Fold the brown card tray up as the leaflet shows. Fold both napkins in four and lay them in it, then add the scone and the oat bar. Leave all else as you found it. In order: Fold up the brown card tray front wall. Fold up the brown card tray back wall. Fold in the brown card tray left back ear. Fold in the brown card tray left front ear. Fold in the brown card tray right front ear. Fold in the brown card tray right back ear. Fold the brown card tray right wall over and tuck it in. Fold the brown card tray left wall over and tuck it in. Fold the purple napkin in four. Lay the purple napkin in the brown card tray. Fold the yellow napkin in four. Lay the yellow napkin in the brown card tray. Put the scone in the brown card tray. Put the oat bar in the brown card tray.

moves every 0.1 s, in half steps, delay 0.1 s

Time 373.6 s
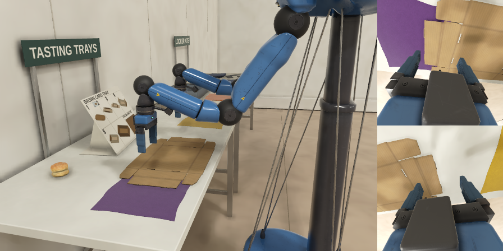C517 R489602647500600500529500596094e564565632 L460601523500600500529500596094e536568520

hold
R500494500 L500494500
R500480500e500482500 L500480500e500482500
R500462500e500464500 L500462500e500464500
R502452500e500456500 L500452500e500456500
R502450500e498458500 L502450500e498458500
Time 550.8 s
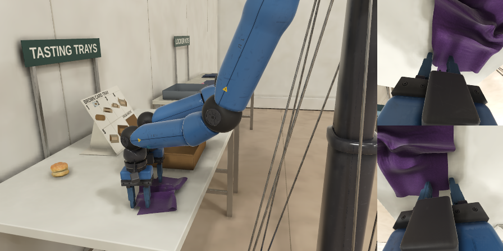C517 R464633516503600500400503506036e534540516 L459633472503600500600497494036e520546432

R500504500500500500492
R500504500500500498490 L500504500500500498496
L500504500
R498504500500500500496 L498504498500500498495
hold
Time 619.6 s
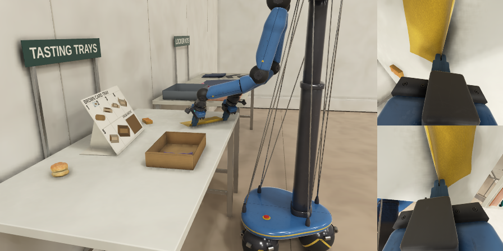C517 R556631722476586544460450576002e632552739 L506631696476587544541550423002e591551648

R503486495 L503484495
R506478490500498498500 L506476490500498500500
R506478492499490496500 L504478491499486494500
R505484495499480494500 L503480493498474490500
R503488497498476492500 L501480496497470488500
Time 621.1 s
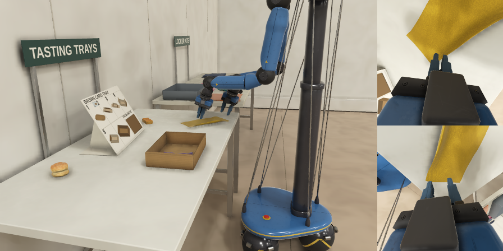C517 R556620724475593526418465546039e641553745 L517620700477594524591530470003e600552648

R490498519496476493503 L530502522499468486500
R488498521498476492500 L530504522499466488500
R488498521498476492504 L529506520499466488500
R490500519498476492500 L527508519499468486500
R488500519498474492503 L524510517499468486500
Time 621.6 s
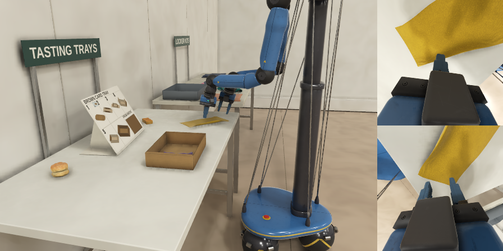C517 R553620730477596518407473526046e641553745 L525622706482597516598518501000e599552650

R488502519498476490500 L522512518499468488500
R490502519498476490503 L520516514497468488500
R490502521498476492500 L512520508497468486500
R488500521496476493504 L506522501499468486500
R488502519496476493500 L504520499499468488500
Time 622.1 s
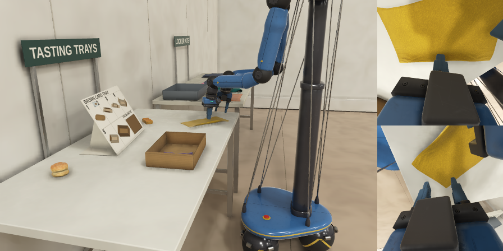C517 R550620735482598510402481503056e638553745 L530626709491599509595506531000e595551654

R491502516498478492500 L502516498499470488500
R496500511499486494500 L500508500500482492500
L502502500500494498500
R500500500 L502500500
hold
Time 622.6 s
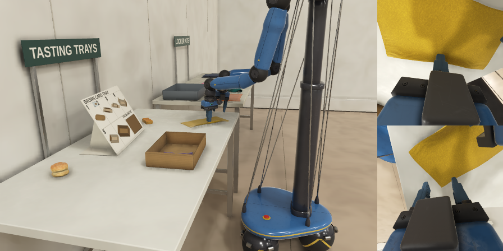C517 R548621738486599506401486490056e636553744 L530629709496600508588500547000e593550656

hold
hold
hold
L500500502
hold
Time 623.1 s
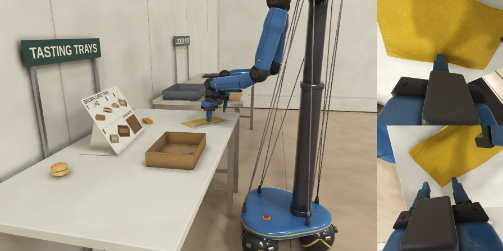C517 R548621738485599506401486490056e636553744 L530629709496600508588500547000e593550656

hold
hold
hold
R498500502500492498500 L502506498
R497502505499484494503 L503512493
R495502505499482494500 L504514491
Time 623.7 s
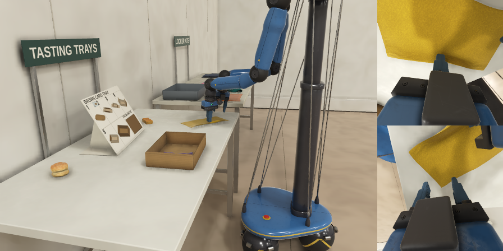C517 R548621738486599505402487486056e634552744 L531630709496600508588500547000e593550656

R493500506499480494505 L505512493
R494500508498480492500 L503508495
R494502510499482494500 L502504498
R497500505499490496500
R498498500
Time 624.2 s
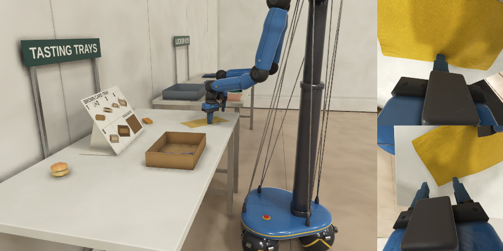C517 R547621740491600502405493470061e630552744 L531633707496600508588500547000e593550655

hold
hold
hold
R497502505500492498503 L500492500
R494504510497482495500 L500482500500500500518
R492506510496480493500 L503470503504500501500
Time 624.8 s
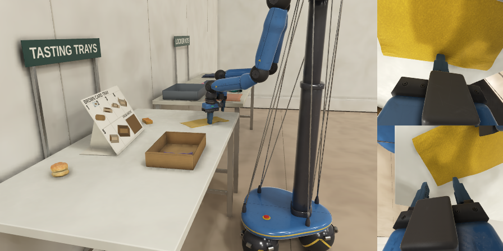C517 R546622741493600501406494465061e628552745 L531631707496600508588500547000e594550655

R492508508499482494500 L508464508507500505537
R493508506499486496500 L525472519508500506500
R497510503499492496500 L546486531508500506533
R498512500500496498500 L556498541510500506500
R498514500 L559504542510500506513
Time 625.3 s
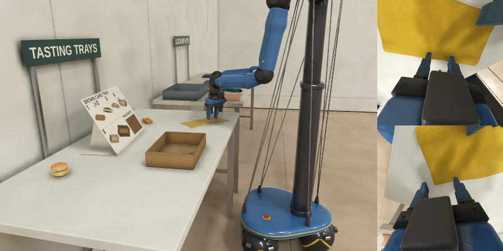C517 R544624743498600499412498453064e624551745 L538625713491599514588501547055e601552650

R498512500 L558506540507500505500
R498510500 L554506539509500504500
R500510498 L546506533509500504500
R500508498 L537506527509500504500
L522502516
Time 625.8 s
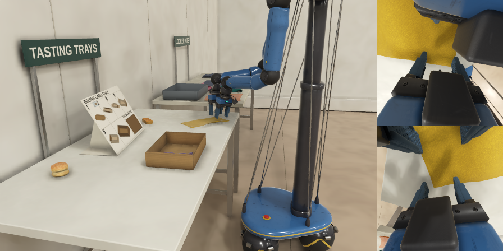C517 R544628743498600499412498453064e623551745 L553627723486597522588502548064e607553646

L507500505502500502500
hold
hold
R500510498 L500510500
R499518496 L500518500
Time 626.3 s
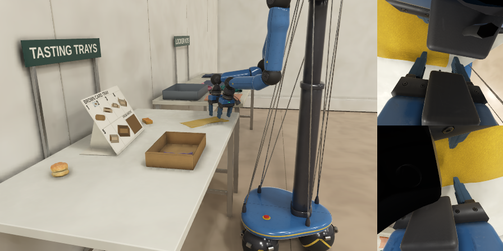C517 R544628743498600499412498453064e622551745 L554627724485596523588502548064e607553646

R500520498 L500520500
R500518500 L500516500
R500514500 L500514500
R500508500 L500510500
R500504500
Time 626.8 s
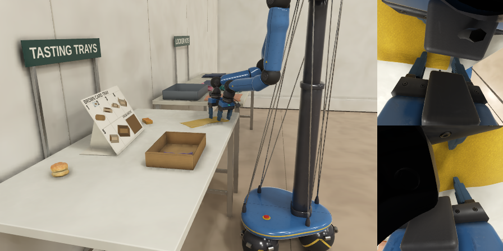C517 R543633742498600499412498453064e621550745 L554632724485596523588502548064e606552647

hold
hold
R500504500500500500494 L500504498500500500494
R498504498500500500488 L500504498500500500488
L497504497
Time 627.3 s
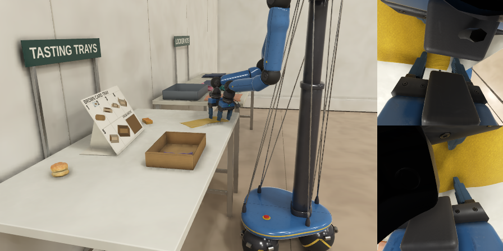C517 R543633742498600499412498453064e621550745 L554632724485596524588502548054e606552647

R495504497500500500482 L495504497498500500490
L495504497
R498504498500500500490 L497502497500500500494
R498504498500500500490 L497502497
R500504498500500498496 L497504497500500500494
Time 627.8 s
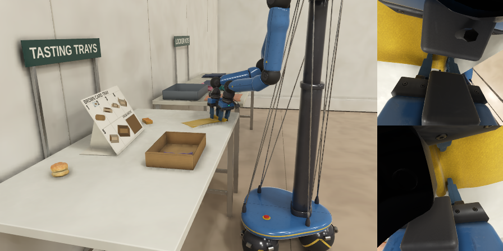C517 R542633741497600499412497453036e620550744 L553632724484596523588503548038e606552647

L495504497
R498504498500500500493 L497504497498500500494
L497504497
R498504498498500500495 L498504498500500500494
R498504498 L497504497
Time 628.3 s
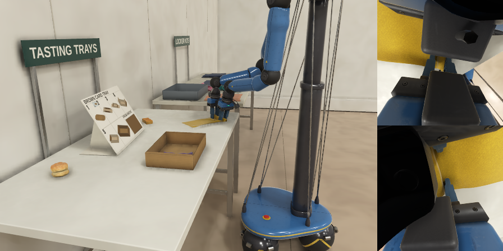C517 R541633741496600498412496453020e620550744 L553632723483596523588504548020e606552647

R498504498500500500494 L497504497498500500494
hold
R498504498498500502492 L497504497498498502493
R496504499498500502492 L495504497
L497504497
